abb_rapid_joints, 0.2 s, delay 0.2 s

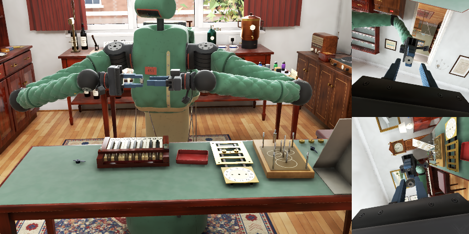R joints 65 49 -57 121 135 -30 -139, 657 0 1138, 0 100 0, 0 0 -100, 24. L joints 71 55 -64 121 -30 30 118, 658 46 1139, 0 -100 0, 100 0 0, 50. Torso joints 574. Base. Camera 2027 286 1490, -93 -10 -34, -10 99 -1
T_ROB_R: MoveAbsJ [64.6,48.5,-57.3,120.9,135.1,-30.4,-139.5], vmax, fine, tool0;
T_ROB_R: g_MoveTo 24.3;
T_ROB_L: MoveAbsJ [70.5,55.3,-64.5,121.0,-29.7,30.2,117.8], vmax, fine, tool0;
T_ROB_L: g_MoveTo 50.5;
Set_torso [573.9];
Set_base [0.0,0.0,0.0];

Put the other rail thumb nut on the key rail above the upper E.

T_ROB_R: MoveAbsJ [64.7,48.5,-57.3,121.0,135.1,-30.3,-139.4], vmax, fine, tool0;
T_ROB_R: g_MoveTo 0.0;
T_ROB_L: MoveAbsJ [72.4,52.8,-66.9,121.0,-31.6,27.4,119.3], vmax, fine, tool0;
